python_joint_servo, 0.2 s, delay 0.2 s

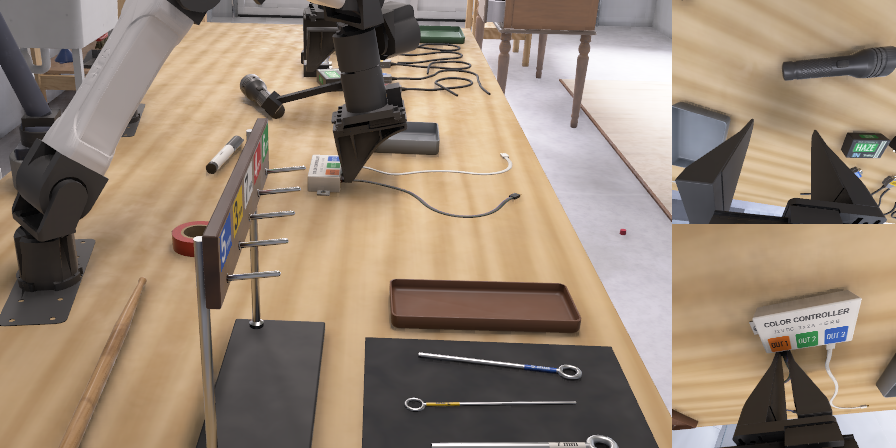R joints 33 39 73 60 99 41, 423 -57 24, 20 -5 -98, 15 99 -2, 9. L joints 2 24 79 77 92 1, 396 295 105, 0 3 -100, 1 100 3, 75. Camera 282 -1136 435, 11 91 -41, 99 -11 1
right.servo_j([0.584, 0.679, 1.282, 1.040, 1.725, 0.720])
right.gripper.move(0.009)
left.servo_j([0.029, 0.422, 1.374, 1.348, 1.604, 0.020])
left.gripper.move(0.075)

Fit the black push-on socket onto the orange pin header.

right.servo_j([0.584, 0.679, 1.290, 1.030, 1.724, 0.720])
right.gripper.move(0.022)
